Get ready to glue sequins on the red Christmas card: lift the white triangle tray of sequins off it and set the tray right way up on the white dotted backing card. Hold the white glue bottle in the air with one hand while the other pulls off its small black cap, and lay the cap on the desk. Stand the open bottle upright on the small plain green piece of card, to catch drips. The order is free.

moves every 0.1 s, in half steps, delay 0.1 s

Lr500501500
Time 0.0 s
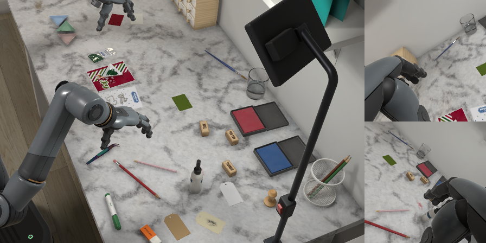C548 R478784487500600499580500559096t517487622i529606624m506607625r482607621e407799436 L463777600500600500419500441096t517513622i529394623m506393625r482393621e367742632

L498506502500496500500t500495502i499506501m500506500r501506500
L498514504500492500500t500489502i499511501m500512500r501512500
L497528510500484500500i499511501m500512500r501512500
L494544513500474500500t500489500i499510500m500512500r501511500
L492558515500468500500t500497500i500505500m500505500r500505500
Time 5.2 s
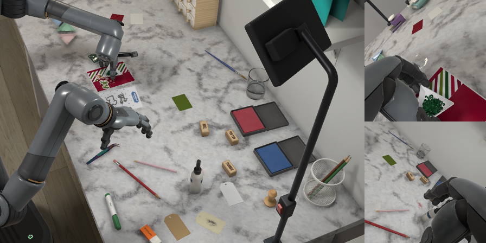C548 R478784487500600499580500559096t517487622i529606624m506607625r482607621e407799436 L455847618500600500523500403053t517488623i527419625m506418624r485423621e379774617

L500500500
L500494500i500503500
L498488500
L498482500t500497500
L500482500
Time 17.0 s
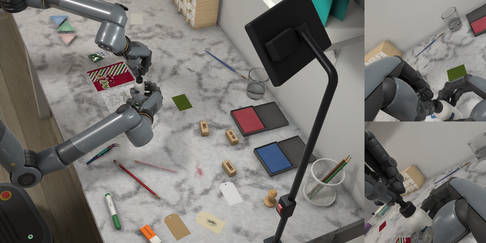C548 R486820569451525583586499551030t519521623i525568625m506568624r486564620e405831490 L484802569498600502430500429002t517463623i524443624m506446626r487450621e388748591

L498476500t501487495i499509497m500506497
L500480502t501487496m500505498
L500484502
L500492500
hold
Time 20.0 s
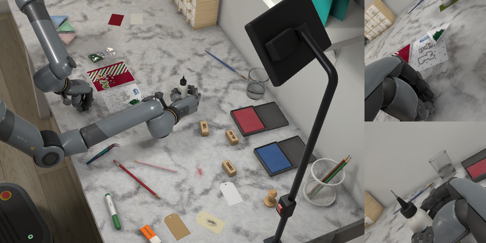C548 R522834582487530595599499514031t517521623i526569625m506569625r486566621e419823503 L435847569500600500430500429003t517464623i524443625m506446625r487451621e378758621

R500504500
L500504500
Lt501490497i500506498
Lt501489497
Lt501488496i499507498
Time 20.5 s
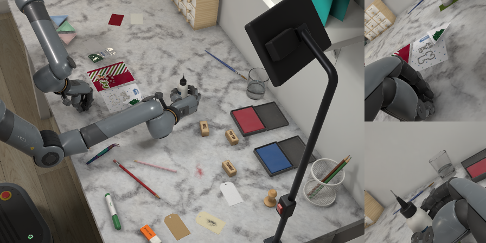C548 R522834582487529595599499514031t517522623i526569625m506569625r486566621e419823503 L435847569500600500430500429002t517464623i524443625m506447625r487451621e378758621

Rt500508499i500495499m500497499 Lt501492497i500505498m500503499
Rt500503500i500498500m500499500r500499500 Lt500497499i500502499m500501499
Rt500499500i500501500m500501500r500501500 L500504502t500501500i500499500m500499500r500499500
Rt500499500i500501500m500502500r500502500 Lt500501500i500499500r500498500
Rt500498500i500502500m500502500r500503500 Lt500502500i500498500m500498500r500497500
Rt500498500i500502500m500503500r500503500 Lt500502500i500497500m500497500r500497500
Rt500495500i501506500m500507500r499507500 Lt500506500i501494500m500492500r499493500
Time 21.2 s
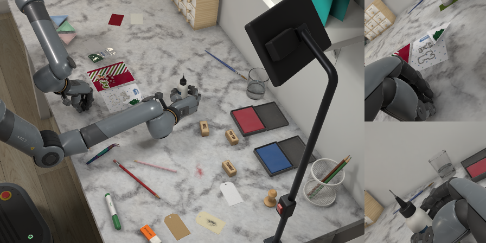C548 R522834582487530595599499514035t518519624i526571625m506571625r486568621e419823503 L435847569500600500430500429006t517466623i525441625m506445625r487450621e378758621

Rt500490500i501511500m500511500r499513500 Lt500513500i501487500m500487500r498482501
Rt499493500r499513500 Lt500521500i502481499m500481499r498479500
Lt500520500i502483499m500483499
R500500500 Lt500516500i501492500m500492500
Li500502501m500499501r500497500
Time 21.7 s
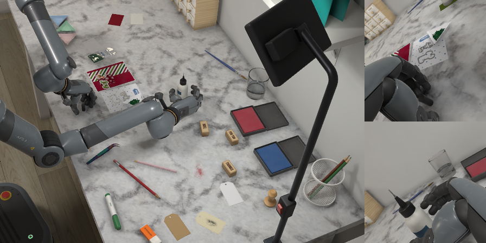C548 R522834582487530595599499514055t517511624i527582625m506582625r484582621e419823503 L435848570500600500430500429042t517483623i526423624m506426624r485428621e378758621

Li499505501m500502501
Lt499497500i500501500
Lt500492500i500502500m500502500
Li500502500
Lt500494500
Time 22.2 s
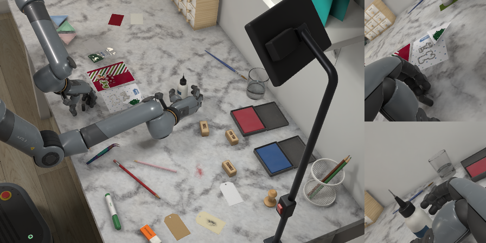C548 R522834582487530595599499514056t517511624i527582625m506583625r484583621e419823503 L435847570500600500430501429048t517488623i526424624m506424625r485426621e378758621

R500498498 Lt500501501i500495500m500495500r499494500
R501498492 L500492500t500508500i501488500m500487499r499489500
R502494482 L500480500500498500500t500517500i502483500m500480499r499484500
R505488464 L500458498500494500500t500518500i502484500m500483500r499484500
R507482448 L504442499500492498500t500511500m500491500r499489500
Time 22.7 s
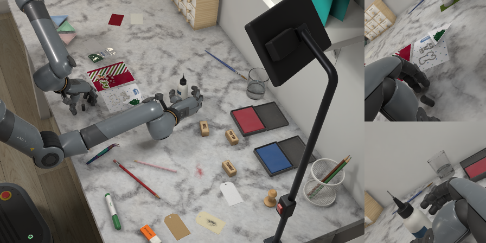C548 R523834580487530595599499514056t517511624i527582625m506583625r484583621e419823502 L435846570500600500430500429062t517492624i527414625m506413624r484415621e378757621

R510476437 L525444507502488498500t500504500
R511468431 L551458515502486500500
R513464431 L576480520502486500500
R514458435 L592500524502488498500
R513460443 L593510526502488498500
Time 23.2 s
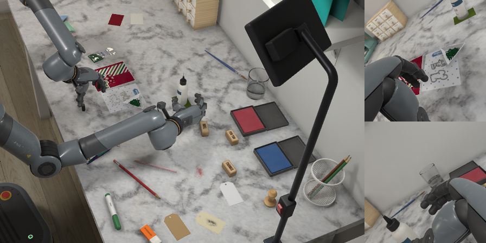C548 R525826564487530595599499514056t517511624i527582625m506583625r484583621e420823493 L445834572501600502438502421082t517503624i528404625m506404624r483404621e380753618

R511464449 L595510526500488498500
R507474465 L593508526500488498500
R505482478 L593508526502488496500
R501492490 L584508523502490496500
L570508519502492496500
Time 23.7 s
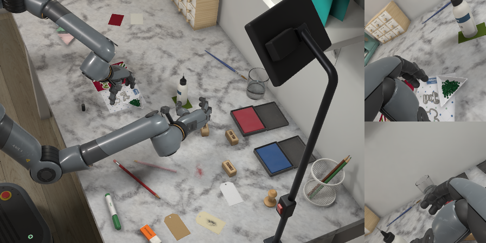C548 R527818552487530595599499514056t517511624i527582625m506583625r484583621e422822487 L470836579501600503448503415082t517503624i528404625m506404624r483404621e386760604

L547506512501494496500
L527504508500496498500
L514502504
hold
hold
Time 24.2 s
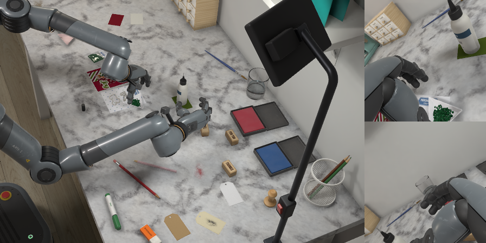C548 R527818552487530595599499514056t517511624i527582625m506583625r484583621e422822487 L482837582501600503452504412082t517503624i528404625m506404624r483404621e388766589

hold
hold
Le499510504
Le497520510
Le497524510
Le495524509
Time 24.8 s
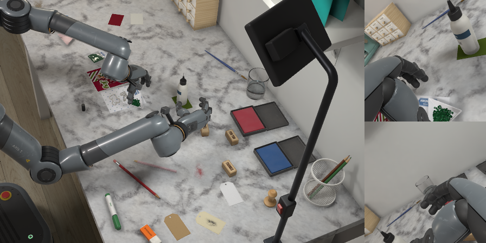C548 R527818552487530595599499514056t517511624i527582625m506583625r484583621e422822487 L482837582502600504452504412082t517503624i528404625m506404624r483404621e388768590

Le495524507
Le493528507
Le493528505
L500504502e494526501
L500512502
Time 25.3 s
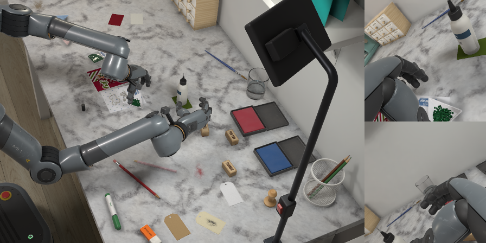C548 R527818552487530595599499514056t517511624i527582625m506583625r484583621e422822487 L482837582502600503452504412082t517503624i528404625m506404624r483404621e387775592

L500520500
L500530500
L502536500e503496478
L502532502e505492476
L501520504
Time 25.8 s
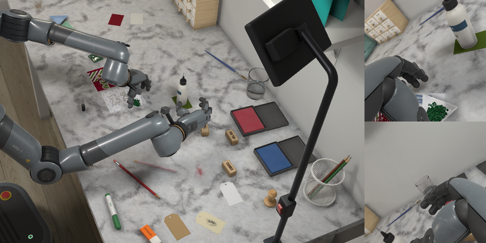C548 R527818552487530595599499514056t517511624i527582625m506583625r484583621e422822487 L483845582502600504452504412082t517503624i528404625m506404624r483404621e387776588

L501510504
L503502510
L504498513
L503500510
L501500506
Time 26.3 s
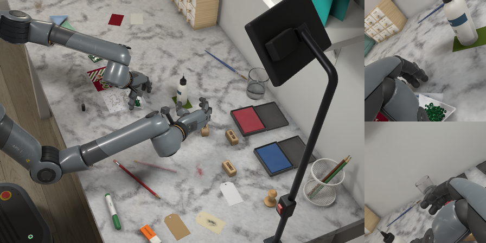C548 R527818552487530595599499514056t517511624i527582625m506583625r484583621e422822487 L483847584502600503452504412082t517503624i528404625m506404624r483404621e387776587

hold
hold
hold
hold
L502500500500504500500
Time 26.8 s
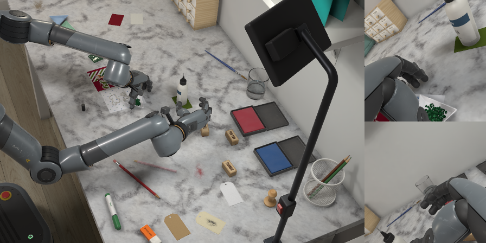C548 R527818552487530595599499514056t517511624i527582625m506583625r484583621e422822487 L483847585502600503452504412082t517503624i528404625m506404624r483404621e387776587

L506500501500510500500
L508500503500516500500e497500520
L510500503500522500500e499496526
L510500503500524500500e499494526
L510498503500522500500e499494522
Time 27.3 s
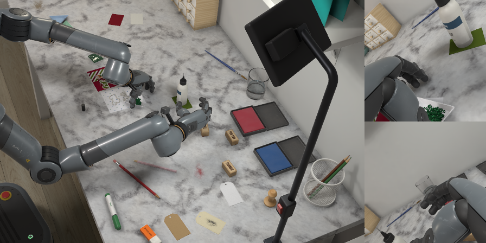C548 R527818552487530595599499514056t517511624i527582625m506583625r484583621e422822487 L485847585502600504443504418082t517503624i528404625m506404624r483404621e386776590

L508498501500518500500e498496518
L506500499500514500500e498498512
hold
hold
hold
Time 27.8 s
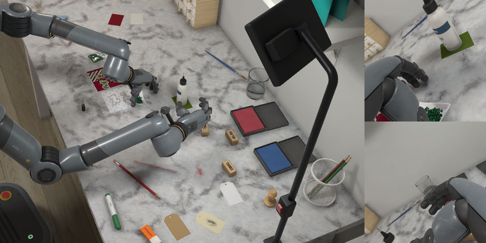C548 R527818552487530595599499514056t517511624i527582625m506583625r484583621e422822487 L487847586503600504431505428082t517503624i528404625m506404624r483404621e386775594

L499500496
L497498492
L497484494
L498468498498502500500
L494450501498504500500e502470534
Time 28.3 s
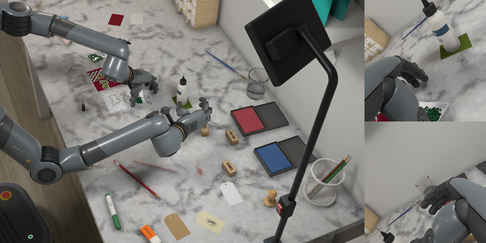C548 R527818552487530595599499514056t517511624i527582625m506583625r484583621e422822487 L487844584503600503431504428082t517503624i528404625m506404624r483404621e386775595

L486438502498504502500
L463436503498504502500
L439440502498506502500
R498498502500502500500 L421444504498506504500
R498498502 L415446503498506504500
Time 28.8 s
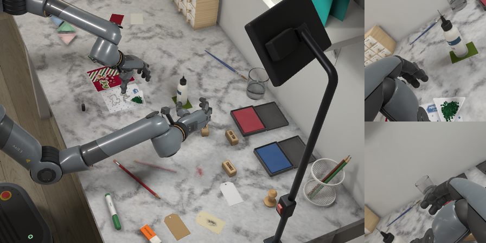C548 R527818552487530595599499514056t517511624i527582625m506583625r484583621e422822487 L477829585502600501428503431082t517503624i528404625m506404624r483404621e383766611

L425450503499506504500
L439460500499504504500
L458472501
L474484501
L488492500498502502500
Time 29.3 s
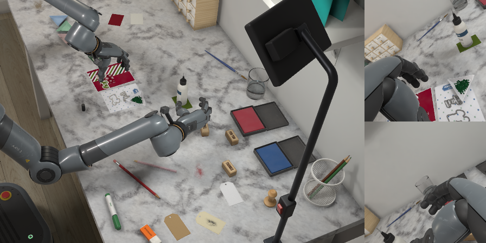C548 R527818552488530595599499513056t517511624i527582625m506583625r484583621e421822487 L461818585501600501425501433082t517503624i528404625m506404624r483404621e374758627

hold
hold
hold
hold
hold
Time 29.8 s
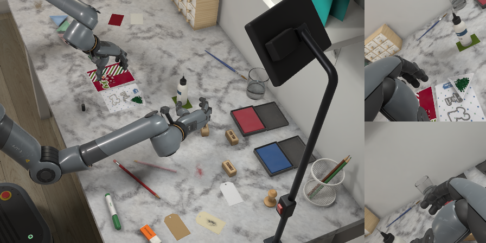C548 R527818552488530595599499513056t517511624i527582625m506583625r484583621e421822487 L460818585500600500425500434082t517503624i528404625m506404624r483404621e373758628

hold
hold
hold
hold
hold
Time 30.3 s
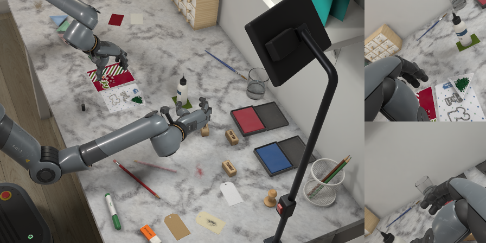C548 R527818552488530595599499513056t517511624i527582625m506583625r484583621e421822487 L460818585500600500425500434082t517503624i528404625m506404624r483404621e373758628

done
